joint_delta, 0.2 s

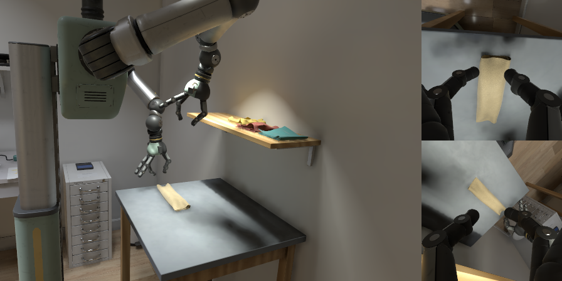R joints 120 22 -106 118 -60 35 46, 374 -7 387, -25 16 -96, -79 54 29, 34, tips 0 -27 145, 23 102 129, 0 25 146, -23 103 129. L joints 79 66 -121 124 -49 -29 -37, 358 294 84, 12 -5 -99, 99 8 12, 34, tips 0 27 145, 23 -103 129, 0 -25 147, -23 -100 132. Torso joints 872. Base. Camera -15 -1034 560, 42 88 -22, 91 -42 7

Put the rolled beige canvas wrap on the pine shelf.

R480464484506506452472501t500500500i500500500m500500500r500500500 L499490502492493505507499t500500500i500500500m500500500r500497497 B500500500
